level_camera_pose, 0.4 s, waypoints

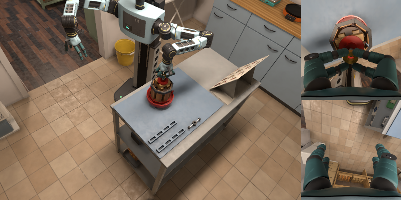R -388 944 1052, 0 100 0, 84 0 -55, 112, tips 19 -66 131, 19 66 131, -19 66 131, -19 -66 131. L 183 1028 968, 0 100 0, -96 0 -27, 6, tips 19 11 108, 19 -12 108, -19 -12 109, -19 11 108. Base. Camera 1285, 7 80 60, 100 -9 0
R403736513500600500584500445112t500500500i500500500m500500500r500500500 L546757492500600500404500473006t500500500i500500500m500500500r500500500 B500500500

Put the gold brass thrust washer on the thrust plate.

L545757492500600500404500473000t500498499i500503498m500503498r500498499
